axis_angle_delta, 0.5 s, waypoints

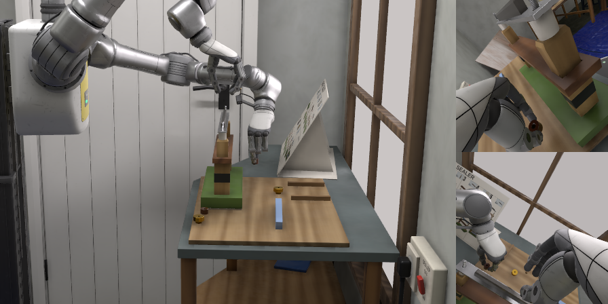R 512 5 318, 3 13 -99, 99 -15 1, 23, tips 15 31 134, 25 70 136, 6 70 135, -11 70 131. L 622 102 88, 0 0 -100, 32 95 0, 6, tips 16 -35 133, 17 -66 134, 7 -48 68, -11 -47 60. Camera 232 -1849 609, 15 96 -25, 99 -15 1

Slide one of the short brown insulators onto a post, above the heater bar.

right position: 0.0 0.0 0.0; gripper: 2.3; thumb: 0.0 0.0 -0.1; index: 0.0 0.1 -0.1; middle: 0.0 0.0 0.1; ring: 0.0 -0.1 0.0
left position: -2.9 1.0 14.3; rotation: 0.00 -0.02 1.00 33.2; gripper: 0.0; thumb: 0.1 -1.1 -0.3; index: 0.1 0.9 -0.3; middle: 0.0 0.0 0.0; ring: 0.0 0.0 0.0
